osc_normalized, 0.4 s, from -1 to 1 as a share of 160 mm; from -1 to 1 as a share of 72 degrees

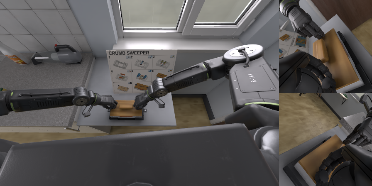R 324 -31 75, -1 -1 -100, -13 99 -1, 18, tips 11 24 104, 20 54 105, 5 55 105, -8 33 49, -17 33 45. L 340 151 74, 0 1 -100, -16 99 1, 18, tips 13 -23 104, 20 -54 105, 5 -55 105, -8 -34 50, -18 -33 44. Base. Head -5 62. Camera 119 -4 652, 47 -4 -88, -9 -100 0

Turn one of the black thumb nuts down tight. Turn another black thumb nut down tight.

[-0.002, -0.003, -0.003, -0.002, -0.003, -0.284, 0.91, 0.006, -0.005, 0.001, 0.000, 0.000, 0.000, 0.000, 0.000, 0.000, 0.001, 0.005, -0.009, -0.002, 0.006, -0.004, 0.001, -0.004, 0.006, -0.004, -0.001, -0.488, 0.92, 0.000, 0.000, 0.000, 0.000, 0.000, 0.000, 0.000, 0.000, 0.000, 0.000, -0.006, -0.010, -0.002, -0.006, -0.004, 0.000, 0.000, 0.000, 0.000, 0.000]
